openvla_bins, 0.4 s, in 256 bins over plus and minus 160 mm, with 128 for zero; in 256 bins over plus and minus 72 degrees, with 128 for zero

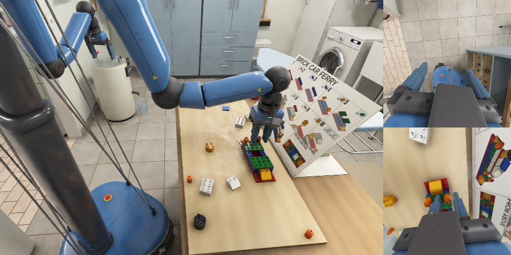R 241 38 727, -2 79 61, 100 -4 8, 31. L -468 -382 1087, 4 65 76, 98 11 -14, 94. Base. Camera 531, 2 -79 -61

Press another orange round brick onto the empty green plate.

129 122 115 128 131 131 85 128 128 128 128 128 128 255 128 128 128
